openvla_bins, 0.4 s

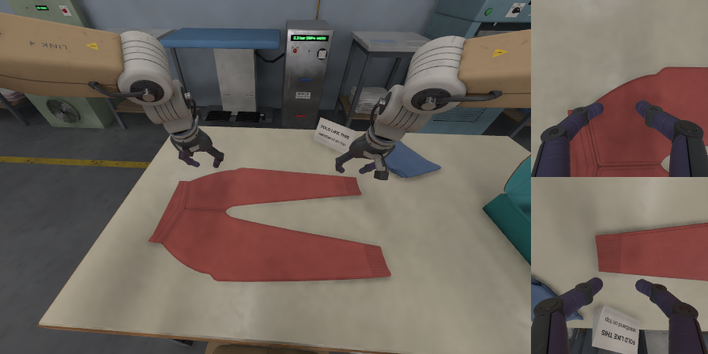R 244 -20 557, 2 41 91, -100 -4 4, 40, tips 0 -29 146, 0 28 147. L -172 -38 573, 2 41 91, 100 4 -4, 39, tips 0 28 146, 0 -28 147. Base. Camera 454, 0 -70 -71

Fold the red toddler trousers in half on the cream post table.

127 133 144 128 128 128 81 128 128 128 128 128 128 132 133 143 127 114 114 81 128 128 128 128 128 128 128 128 128
